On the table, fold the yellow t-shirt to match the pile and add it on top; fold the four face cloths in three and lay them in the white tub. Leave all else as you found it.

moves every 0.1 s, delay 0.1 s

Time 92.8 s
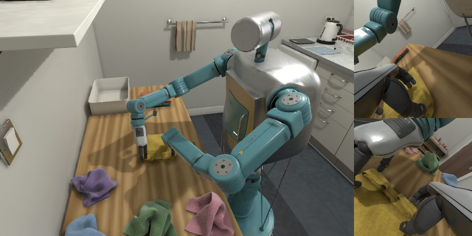C534 R460681447498599513515513402052t515513625i521580625m504581626e503630515 L494681452498599513515513402052t515487624i521420625m504420625e536627364

R500506499492500498500 L500505499492500498500
R501504496494500499500 L500503496494500499500e495492503
R502501490 L501502491e499493496
R503500485 L502501486
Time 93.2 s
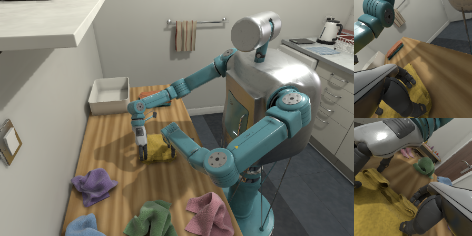C534 R460683446500600501515501401052t515513625i521580625m504581626e505634517 L494684451500600501515501401052t515487624i521420625m504420625e533624368

R503501482500500500500 L503501482
R502500482 L503500481
R503500482 L503500483
R503500482 L503500484
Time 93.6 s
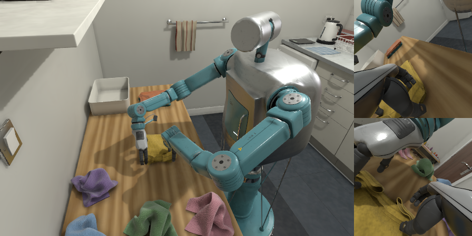C534 R461684439500600500516500401052t515513625i521580625m504581626e505633512 L495684444500600500515500401052t515487624i521420625m504420625e536623362

R503500481 L503499484
R504499481 L503499484
R503499483 L503499485
R502498486 L502499485
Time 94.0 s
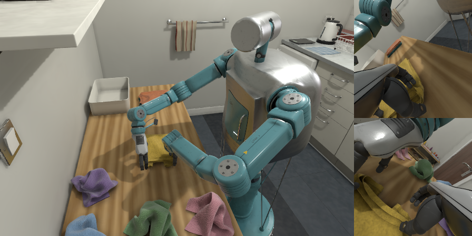C534 R463683431500600500515500401052t515513625i521580625m504581626e505632505 L496684437500600500515500401052t515487624i521420625m504420625e539622357

R501496490500502500500 L502497484500499500500
R501494494500505500500 L502495484500498500500
R500488497500507500500 L502490483499497500500
R499482499500508500500 L501484483499496500500
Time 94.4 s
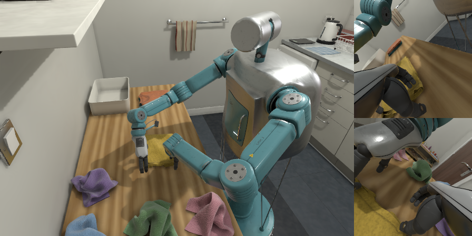C534 R463682426500600500512500401052t515513625i521580625m504581626e505631502 L497682431500600501516501401052t515487624i521420625m504420625e543621352

R499475499500509500500 L500478483500496500500
R499472499500509500500 L499476483500497500500
R499475499499507500500e494492509 L499479486500497499500e506486490
R499482500500505500500 L499484490e503488493
